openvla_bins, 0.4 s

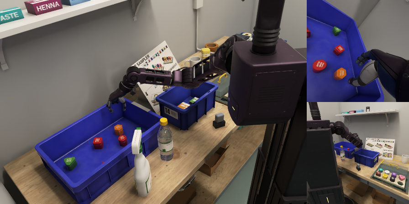R -174 38 1203, 7 83 56, -99 10 -4, 45, tips 13 10 105, 20 67 105, 5 68 106, -9 34 55, -18 33 50. Base. Camera 846, -9 -82 -57

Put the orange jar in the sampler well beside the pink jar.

118 176 155 129 128 121 141 128 128 128 128 128 128 128 128 128 128 128 128 128 128 128 128 128 128
